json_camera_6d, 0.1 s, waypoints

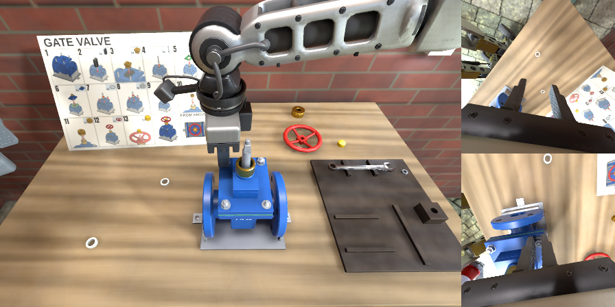R -14 6 416, 0 66 75, -6 -75 66, 12. L -284 -3 273, 0 66 75, -50 -65 57, 43. Base. Head 0 49. Camera 476, 0 -66 -75
{"right": {"position": [-0.014, 0.006, 0.416], "rotation": [-0.998, 0.042, -0.040, -0.057, -0.750, 0.659], "gripper": 0.012}, "left": {"position": [-0.284, -0.003, 0.273], "rotation": [-0.868, 0.374, -0.328, -0.497, -0.652, 0.572], "gripper": 0.043}, "base": [0.000, 0.000, 0.000], "head": [0.000, 0.849]}

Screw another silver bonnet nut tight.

{"right": {"position": [-0.014, 0.003, 0.419], "rotation": [-0.826, -0.424, 0.371, 0.564, -0.619, 0.546], "gripper": 0.007}, "left": {"position": [-0.284, -0.003, 0.274], "rotation": [-0.868, 0.374, -0.328, -0.497, -0.652, 0.572], "gripper": 0.043}, "base": [0.000, 0.000, 0.000], "head": [-0.006, 0.848]}
